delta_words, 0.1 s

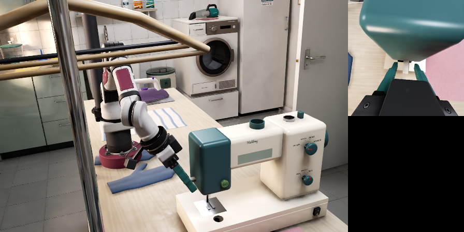R 9 466 735, 47 87 16, 31 0 -95, 46. Camera 1527, -2 36 93, 100 6 0

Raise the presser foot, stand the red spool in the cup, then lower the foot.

R tipaway 0 close 40
